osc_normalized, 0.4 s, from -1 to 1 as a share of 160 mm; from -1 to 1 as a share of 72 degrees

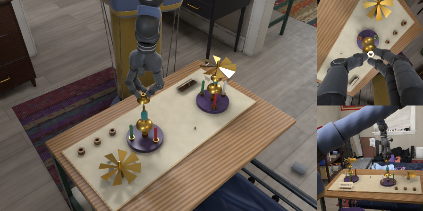R 790 -225 1059, -1 -7 -100, -53 -84 7, 4, tips 0 -16 175, 15 17 178, -15 3 176. Base. Camera 1609 -455 1800, -68 24 -69, 33 95 0

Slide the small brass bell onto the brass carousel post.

[0.005, 0.000, -0.149, -0.007, 0.023, -0.007, 1.00, 0.000, 0.000, 0.000, 0.000, 0.000, 0.000, 0.000, 0.000, 0.000, 0.000, 0.000, 0.000]
